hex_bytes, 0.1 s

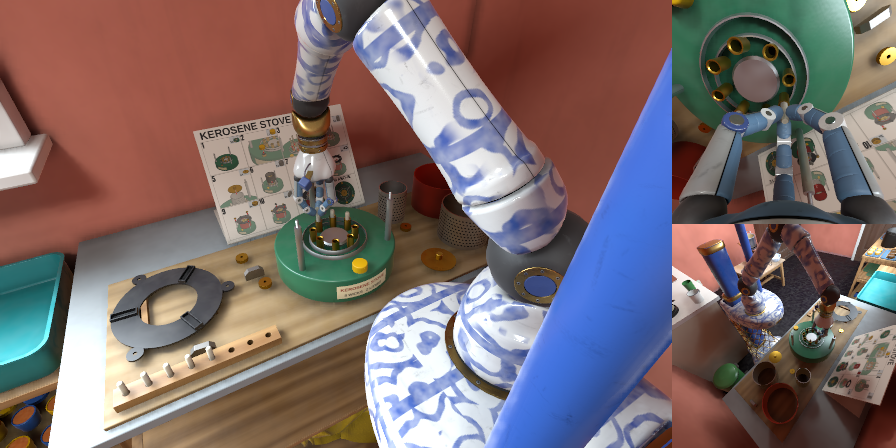R -55 444 683, 0 100 0, -78 0 62, 5, tips 0 -10 146, 10 6 146, -9 5 146. Base. Camera 1366, -2 58 81, 100 3 0

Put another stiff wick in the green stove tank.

80380481A800800800FFF800800800800800800800800800800800800
